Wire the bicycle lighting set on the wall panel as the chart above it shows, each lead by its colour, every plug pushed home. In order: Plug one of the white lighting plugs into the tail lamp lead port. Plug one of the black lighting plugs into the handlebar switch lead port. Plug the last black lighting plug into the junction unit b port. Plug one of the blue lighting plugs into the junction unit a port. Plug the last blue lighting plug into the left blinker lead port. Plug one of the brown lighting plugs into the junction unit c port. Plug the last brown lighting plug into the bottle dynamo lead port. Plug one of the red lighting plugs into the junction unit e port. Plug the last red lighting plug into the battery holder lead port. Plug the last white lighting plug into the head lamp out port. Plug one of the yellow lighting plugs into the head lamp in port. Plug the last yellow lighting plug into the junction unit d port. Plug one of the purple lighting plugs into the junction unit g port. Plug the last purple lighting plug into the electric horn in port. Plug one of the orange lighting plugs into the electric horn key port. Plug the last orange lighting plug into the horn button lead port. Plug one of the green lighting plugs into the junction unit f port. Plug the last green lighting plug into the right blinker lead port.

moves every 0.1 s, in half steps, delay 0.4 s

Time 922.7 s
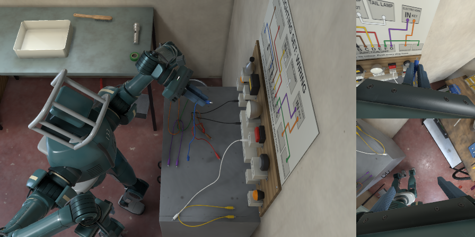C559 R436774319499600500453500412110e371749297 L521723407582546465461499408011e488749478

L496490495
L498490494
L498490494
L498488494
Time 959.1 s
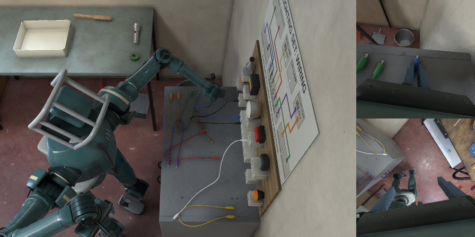C559 R436774319500600500453500412110e371749297 L544879529507582557599500488011e478801520

hold
hold
hold
hold
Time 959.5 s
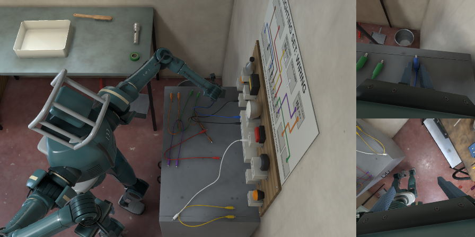C559 R436774319500600500453500412110e371749297 L545879529506582557599500488019e478801520

L500500506500492500500
L501498510500484500500
L505498513500482500500
L504500511500484500500
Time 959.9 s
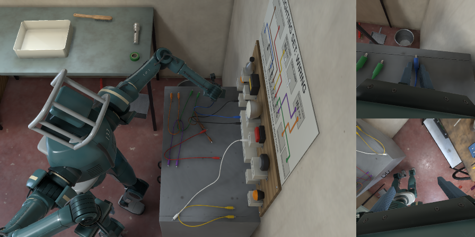C559 R436774319500600500453500412110e371749297 L545879529506582557599500488019e478801520

L500504506500490500500
L499504503
hold
hold
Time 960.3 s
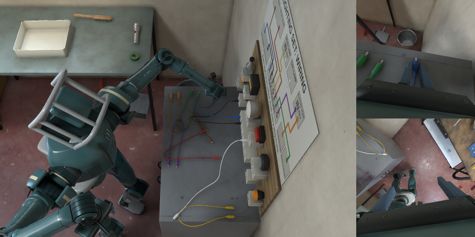C559 R436774319500600500453500412110e371749297 L545879531501582558600500498019e480801518

L500504500500500500481
hold
hold
hold
